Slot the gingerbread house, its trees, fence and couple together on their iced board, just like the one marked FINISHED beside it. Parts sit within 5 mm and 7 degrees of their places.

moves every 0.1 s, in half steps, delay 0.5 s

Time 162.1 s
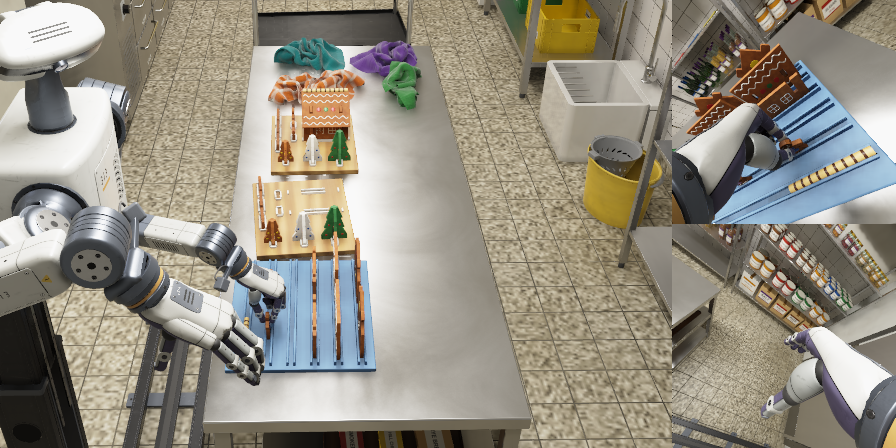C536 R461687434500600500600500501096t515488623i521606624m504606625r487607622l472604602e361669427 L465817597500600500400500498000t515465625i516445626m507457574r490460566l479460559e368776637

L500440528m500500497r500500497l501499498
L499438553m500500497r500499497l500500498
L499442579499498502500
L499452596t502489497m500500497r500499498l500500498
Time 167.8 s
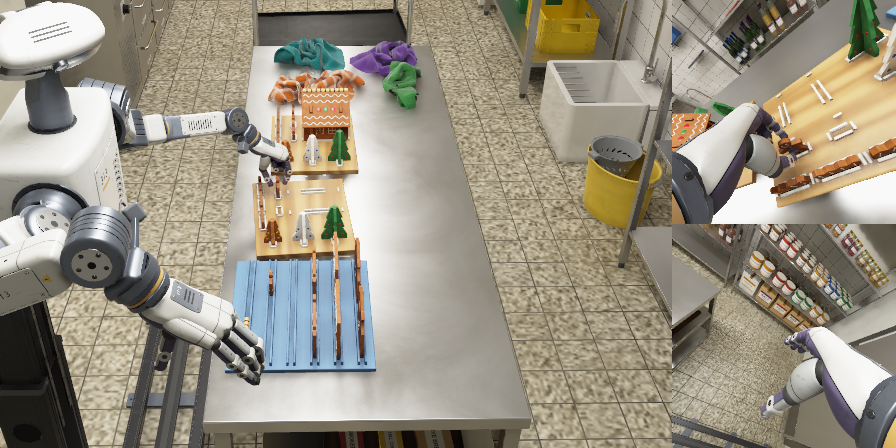C536 R461687434500600500600500501096t515488623i521606624m504606625r487607622l472604602e361669427 L462816736506600499402505482012t515473624i515434625m507457567r490460561l478459554e377747683

L497414443r500500502e446460511
L498432418499504502500
L500452401499506502500
L501472393499506502500
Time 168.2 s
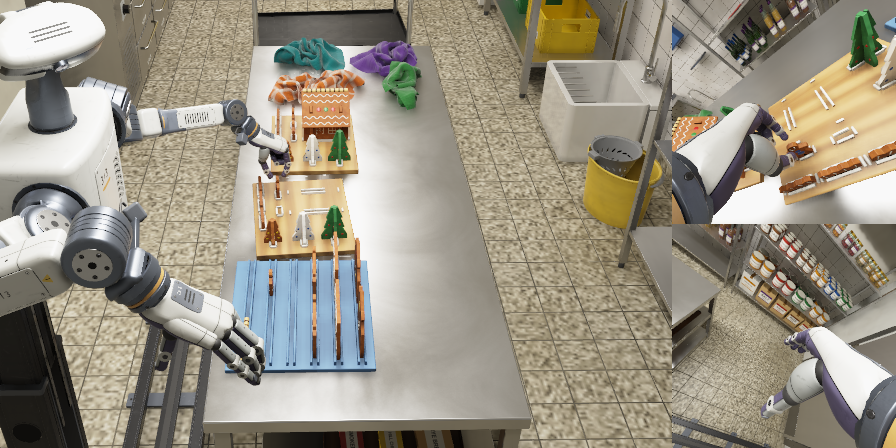C536 R461687434500600500600500501096t515488623i521606624m504606625r487607622l472604602e361669427 L462807735506600499402505482010t515471624i515434625m506457573r490460564l478461559e373744684

L503482387499506502500
L503492387499504502500
L502498389499504502500
L502506385499506502500
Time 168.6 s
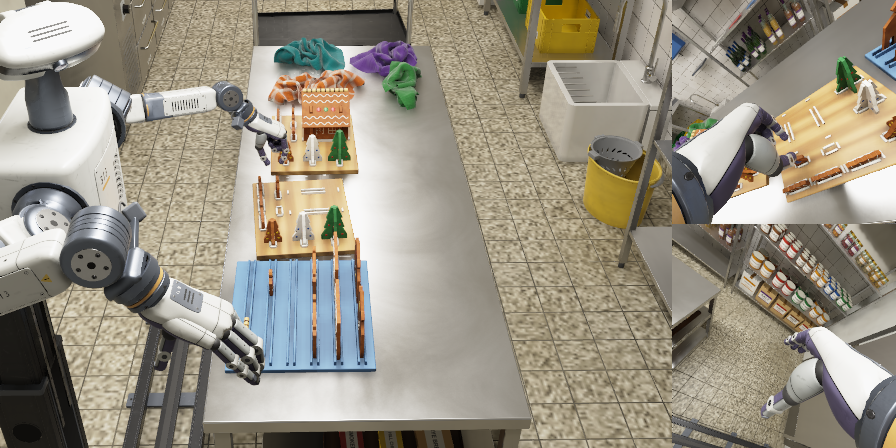C536 R461687434500600500600500501096t515488623i521606624m504606625r487607622l472604602e361668427 L461791722504600499401504484010t515471624i515435625m507457574r490460566l478461559e363737687

L504508386499506502500
L505514388499506502500
L504518390
L504520390499504502500
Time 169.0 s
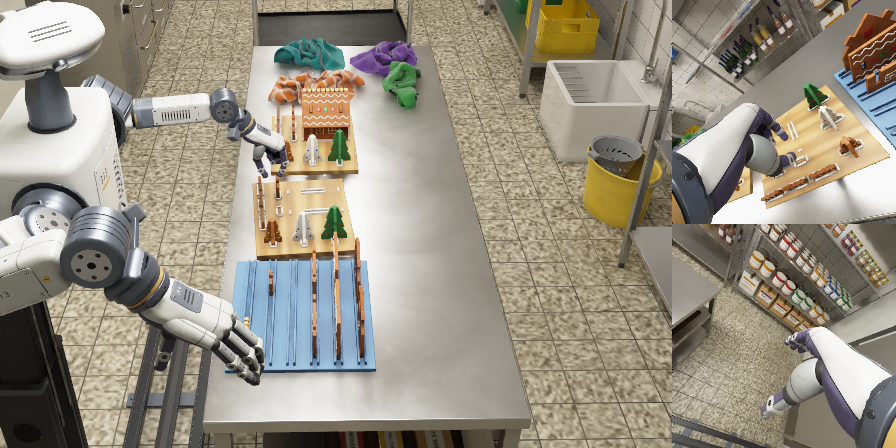C536 R461687434500600500600500501096t515488623i521606624m504606625r487607622l472604602e361668427 L462788696503600499401503488010t515471624i515435625m507457574r490460566l478461559e355739682

L502524389499506502500
L504528390499506502500
L503534394499506502500
L504536401
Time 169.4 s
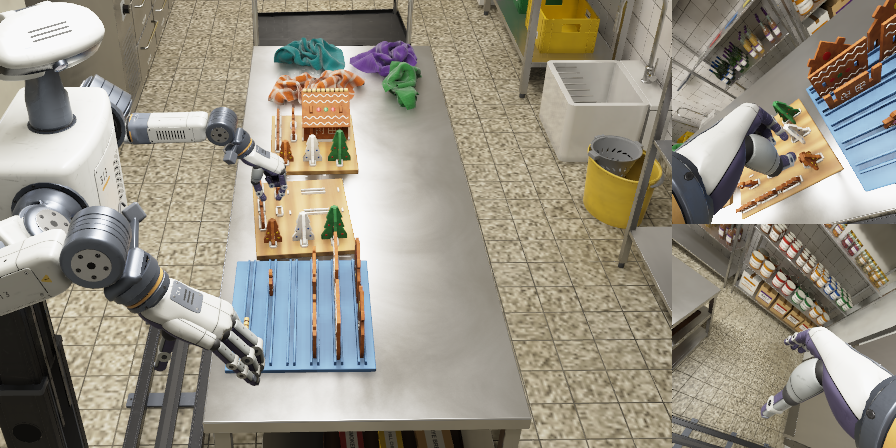C536 R461687434500600500600500501096t515488623i521606624m504606625r487607622l472604602e361668427 L462790675502600500400502492010t515471624i515435625m507457574r490460566l478461559e355743679

L503538415500504500500
L502538434
L501538458
L500530478
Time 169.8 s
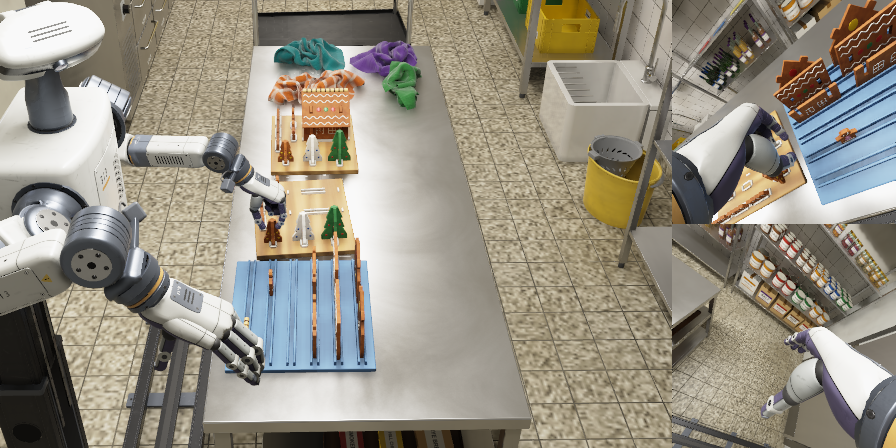C536 R461687434500600500600500501096t515488623i521606624m504606625r487607622l472604602e361668427 L463795652500600500400500495010t515471624i515435625m507457574r490460566l478461559e358752673

L499514491
hold
hold
hold
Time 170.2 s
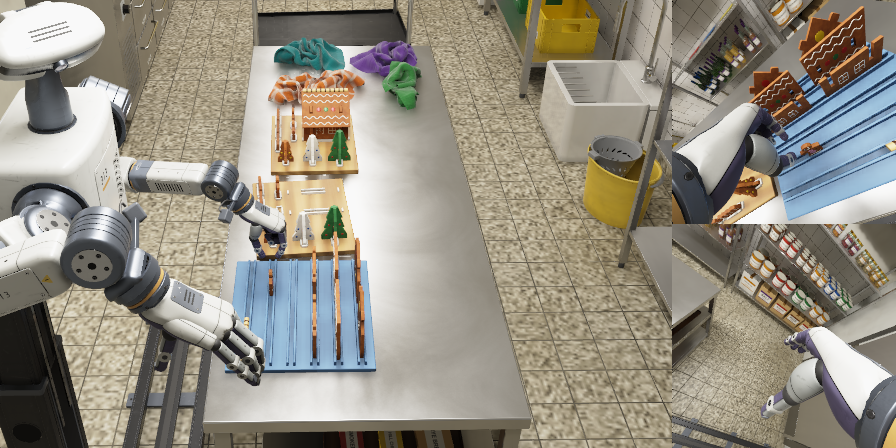C536 R461687434500600500600500501096t515488623i521606624m504606625r487607622l472604602e361668427 L464803636500600500400500497010t515471624i515435625m507457574r490460566l478461559e361761663

Le500508489
Le494522459
L502500501e489532434
Le491534424
L500500500502500501500e494532421
